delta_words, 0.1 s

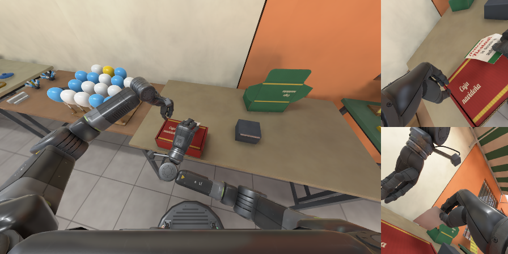R -4 444 372, 41 36 84, 10 -93 34, 0, tips 15 41 123, 22 52 125, 4 53 125, -12 49 120, -28 50 109. L -121 488 462, -7 99 -11, -53 -13 -84, 12, tips 15 -32 124, 21 -58 125, 4 -61 125, -12 -58 122, -27 -60 109. Base. Head 0 50. Camera 632, 0 78 63, 100 0 0

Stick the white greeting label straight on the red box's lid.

R left 20 away 1 tipaway 1t501508497i499492497m500497498r500500500l500500500 L left 3 away 6 cw 1 close 5t500497500i500500500m500504500r500500500l500500500 B500500500 E500499
